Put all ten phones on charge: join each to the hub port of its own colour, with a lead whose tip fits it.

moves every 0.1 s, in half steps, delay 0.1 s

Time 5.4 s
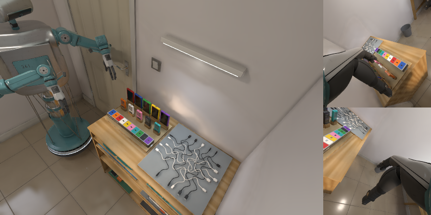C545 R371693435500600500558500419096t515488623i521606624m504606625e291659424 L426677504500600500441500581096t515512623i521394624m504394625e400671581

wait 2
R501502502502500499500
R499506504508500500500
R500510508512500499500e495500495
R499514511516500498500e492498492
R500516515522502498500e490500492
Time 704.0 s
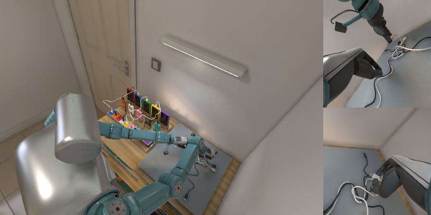C545 R595741385500600505600500493004t517532607i518558609m507545562e530691322 L565745405543590508412544483000t514457624i517446626m507456568e451705401

L507510499e510492497
L510516496e514488497
L513520495e516488492
L508522497i501502499e515490491
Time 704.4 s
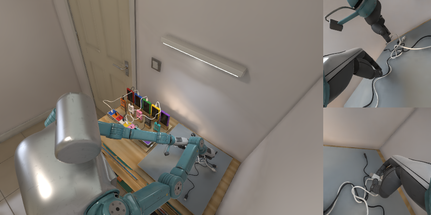C545 R595741385500600505600500493004t517532607i518558609m507545562e530691322 L567747404543590509412544483000t514457624i517446626m507456568e453704400

L503518499e508494497
L500512500e504496500
L500510500e504496502
Lt502484493i502516493
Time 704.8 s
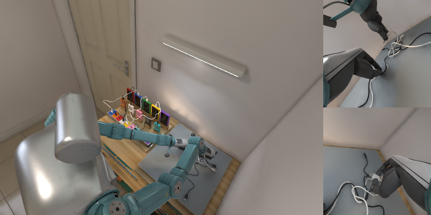C545 R595741385500600505600500493004t517532607i518558609m507545562e530691322 L568750404543590508412544483000t514457624i518445626m507456568e455702399

Lt505471485i505529484m500500499
Lt506464479i506535478m500500497
Lt507466481
Lt510468482i507532480m500500497
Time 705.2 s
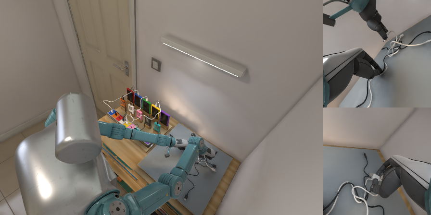C545 R595741385500600505600500493004t517532607i518558609m507545562e530691322 L568751404543590508412544483000t509446619i519462618m506455566e455702399

Lt510476486i504517489m500500497
Lt510475486
Lm500500498
Li504517488
L502500501
L504502502
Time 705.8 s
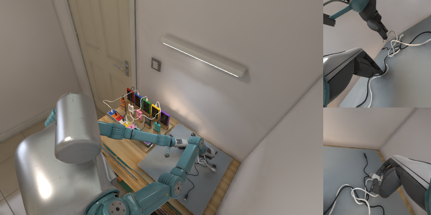C545 R595741385500600505600500493004t517532607i518558609m507545562e530691322 L568751404543590508412544483000t508445619i519462619m506453565e455702399

L504506502e506492500
L502510501e506494502
L500510500e503498499
Li503514490e501500498
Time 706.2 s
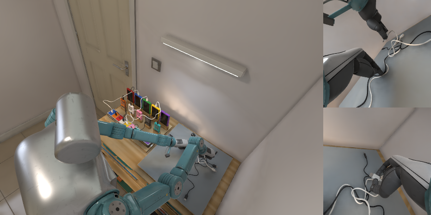C545 R595741385500600505600500493004t517532607i518558609m507545562e530691322 L568751404543590509412544483000t508444619i520464617m506453565e456701399

hold
hold
hold
hold
hold
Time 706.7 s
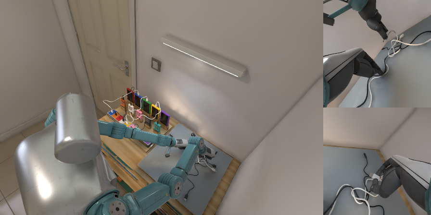C545 R595741385500600505600500493004t517532607i518558609m507545562e530691322 L568751404543590508412544483000t509444619i520464617m506453565e456700400

R498494499502498501500
R496486498504496502500
R494474498506492502500
R490462498509488504500
